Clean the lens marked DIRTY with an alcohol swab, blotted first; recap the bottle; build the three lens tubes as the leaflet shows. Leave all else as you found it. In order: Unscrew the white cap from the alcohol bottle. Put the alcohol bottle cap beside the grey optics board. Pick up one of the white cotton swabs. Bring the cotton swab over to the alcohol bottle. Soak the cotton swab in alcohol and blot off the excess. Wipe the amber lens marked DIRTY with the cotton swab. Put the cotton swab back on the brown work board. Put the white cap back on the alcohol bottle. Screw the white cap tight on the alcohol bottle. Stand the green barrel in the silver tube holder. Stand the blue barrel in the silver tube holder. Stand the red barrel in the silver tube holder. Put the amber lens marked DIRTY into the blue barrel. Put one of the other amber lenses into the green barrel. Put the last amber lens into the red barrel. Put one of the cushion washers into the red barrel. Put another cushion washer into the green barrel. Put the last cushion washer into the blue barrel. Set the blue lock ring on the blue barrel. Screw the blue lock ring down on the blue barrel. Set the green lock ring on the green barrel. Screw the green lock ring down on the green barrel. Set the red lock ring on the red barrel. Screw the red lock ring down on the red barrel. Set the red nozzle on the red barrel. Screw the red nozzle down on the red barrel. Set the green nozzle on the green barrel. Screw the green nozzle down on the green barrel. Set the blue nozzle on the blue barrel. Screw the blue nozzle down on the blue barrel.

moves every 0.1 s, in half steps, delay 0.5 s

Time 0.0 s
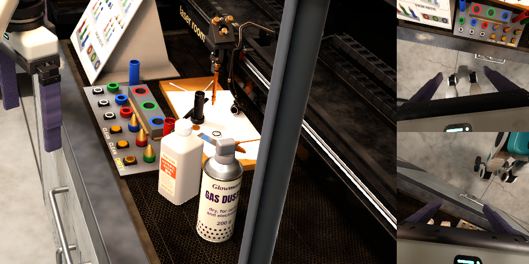C535 R443633436500600500435500576128e432591366 L419635519500600500565500424128e356574559

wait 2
R500500504502502499500
R502500508503506501500
R502500513504510500500
R502502517507512501500
R502502521509516500500
R502500526510520502500
R502500532512522503500
R502500537514526502500e504508503 Le500498500
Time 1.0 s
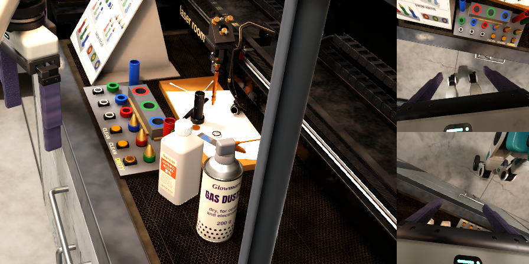C535 R443633437500600501438499578128e432591366 L419635519500600500565500424128e356574559

R501498539515530504500e505510502
R501498544519534506500e504506505
R504494549521534507500e503506501
R504494549520536510500e504506500
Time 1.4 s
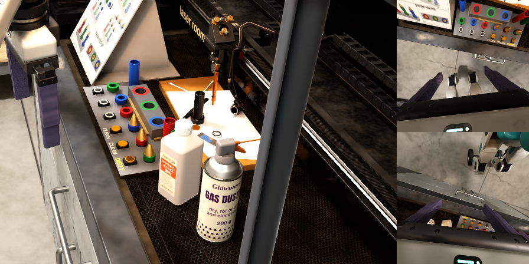C535 R443634441500600507447494584128e432591366 L419635519500600500565500424128e356574559

R503492552521538512500e505506502
R504488554522540514500e505506502
R505486555524542517500e503506501
R505484555525542519500e503508501
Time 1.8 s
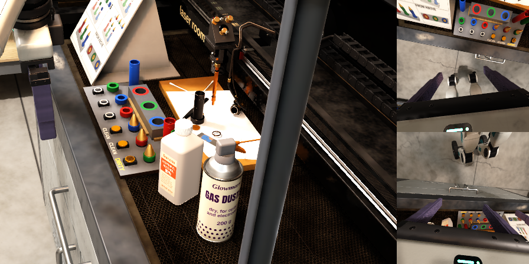C535 R444633451500598521470480593128e433592367 L419635519500600500565500424128e356574559

R505482555526542521500e502510499
R505478555527542523500e500512500 Le501502502
R506476553527542527500e502510499
R507476550526542530500e501510497
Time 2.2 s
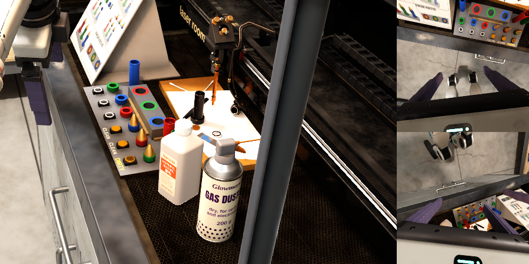C535 R445631463499593536502464593128e434593368 L419635519500600500565500424128e356574559

R509470549526540530500e500512500 Le501502502
R509468547527538532500e500510500
R511470541526538534500e498512496 Le501502502
R513466536525536532500e496512497
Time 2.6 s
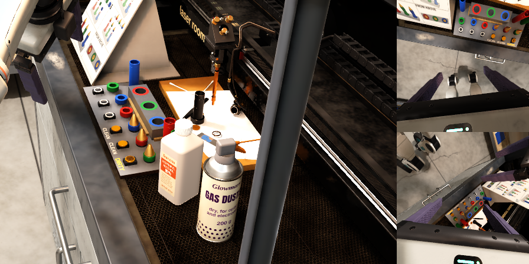C535 R446627475499584554537450579128e435595369 L419635519500600500565500424128e356574559

R514468533525532532500e496510497 Le499494498
R515466531525530532500e494508496
R515468526523528533500e495506498
R515468522519526531500e496508495
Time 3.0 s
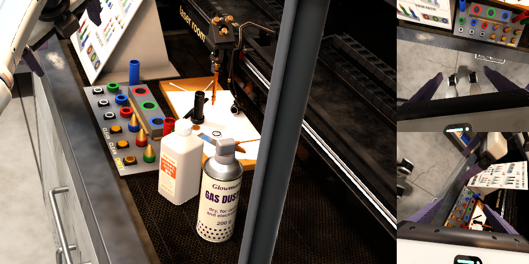C535 R449621485499572569569450552128e435597369 L419635519500600500565500424128e356575559

R515470517519522529500e496508497 Le500498500
R514472515518520527500e496508495
R515476513517518525500e496504495
R513478509515516522500e494506496
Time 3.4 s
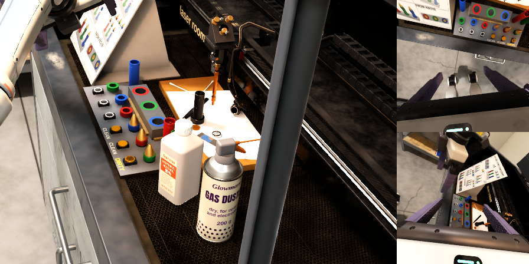C535 R452613492502558581590464524128e435600369 L419635519500600500565500424128e356574559

R512480507513512518500e496504495
R510484506510510515500e497502495
R509486505509508513500e498502501
R506490504507506510500e498504496
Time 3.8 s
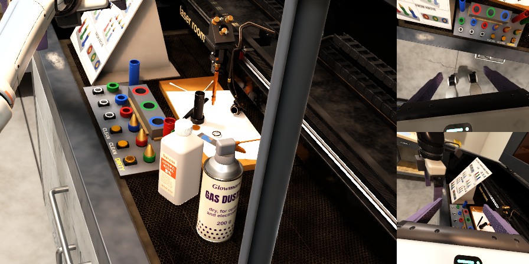C535 R455607496505547588598482504128e434601368 L419635519500600500565500424128e356574559

R504494503504504505500e499500498
R502496499501502502500
hold
hold
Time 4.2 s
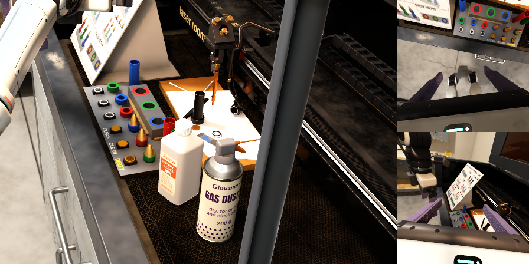C535 R458603497507540592600496494128e434602368 L419635519500600500565500424128e356574559

hold
B500500498
B500500491
B500500482
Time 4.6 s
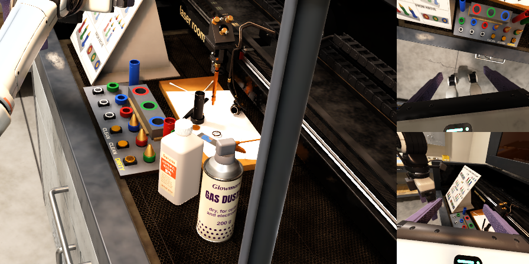C535 R458602497508537592600500492128e433603368 L419635519500600500565500424128e356574559

B500500472
B500500463
L501500497 B500500455
R501500497 B500500447
B500500440
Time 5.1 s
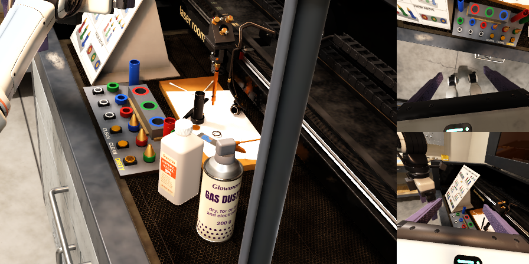C535 R459602495510537592599500490128e432602366 L420635518500600500563500423128e357574559

B500500434
B500500429
B500500425
R499500498 B500500423
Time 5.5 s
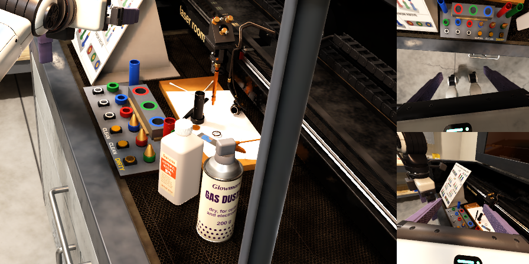C535 R463602479521537590598500478128e422602356 L427635506500600500554500416128e368574555

B500500421
B500500420
B500500420
B500500422
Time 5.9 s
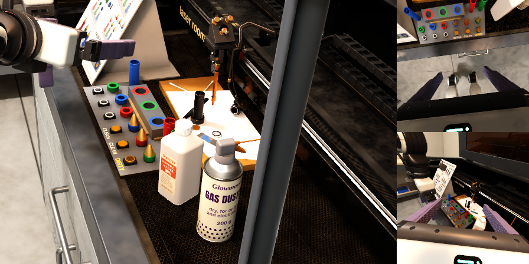C535 R464602454536537585592500461128e399602339 L434635487500600500538500407128e386574545

B500500426
B500500430
B500500434
B500500440
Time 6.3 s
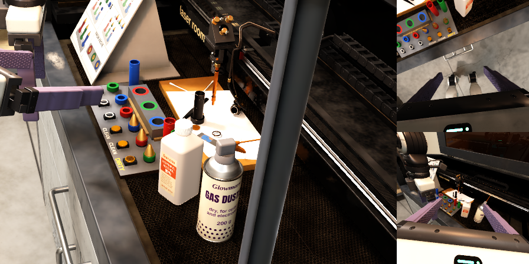C535 R458602417558537572578500437128e368601325 L438635458500600500511500401128e405574528

B500500447
R501500502 B500500455
B500500464
B500500473
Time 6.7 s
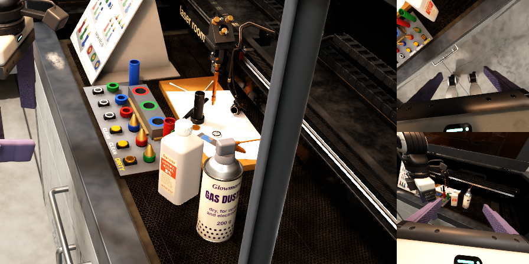C535 R446602389573537558562500422128e337601319 L435635433500600500489500401128e419574509

R501500502 L501500502 B500500482
B500500491
R504502503 B506500504
B518500521
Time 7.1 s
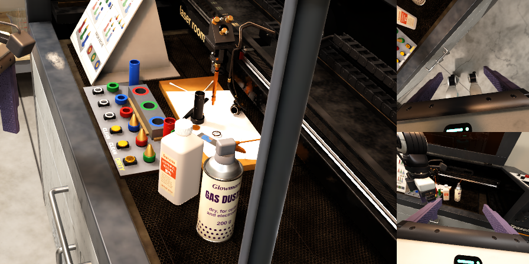C535 R434602372581537546549500413128e314602320 L430635417500600500474500404128e426574493

L505502502 B534501539
R507504501 B547502552
B553503559
B554503560
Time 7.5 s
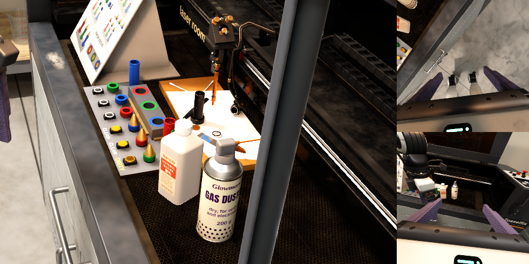C535 R430602367583537542545500411128e306602321 L428635412500600500469500405128e428574487

B548503555
B538502543
B523501527
R495496498
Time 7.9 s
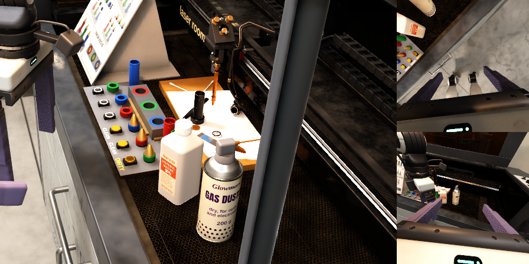C535 R457602377577537552556500417128e334603316 L449635422500600500482500402128e437574494

R494496496
hold
hold
hold
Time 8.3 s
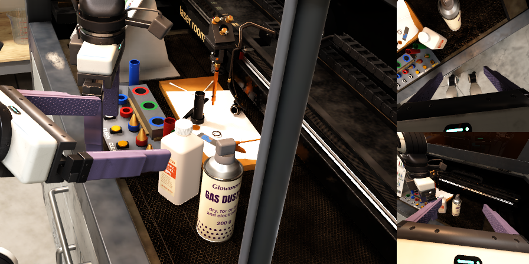C535 R485602392568538562567500426128e378603314 L471636435499600500496500400128e451575507

hold
L499500498
hold
hold
